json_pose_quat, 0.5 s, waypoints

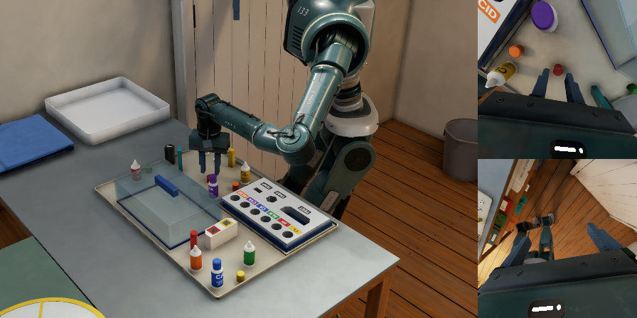R 306 -294 350, 0 0 -100, 0 -100 0, 110. L 395 255 48, 0 -1 -100, 97 -26 0, 32. Base. Camera 353 1710 985, -2 -85 -53, -100 3 0
{"right": {"position": [0.306, -0.294, 0.350], "rotation": [0.000, -1.000, 0.000, 0.000], "gripper": 0.110}, "left": {"position": [0.395, 0.255, 0.048], "rotation": [0.002, 0.794, 0.608, -0.002], "gripper": 0.032}, "base": [0.000, 0.000, 0.000]}

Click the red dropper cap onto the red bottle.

{"left": {"position": [0.395, 0.256, 0.025], "rotation": [-0.001, 0.796, 0.605, 0.001]}}
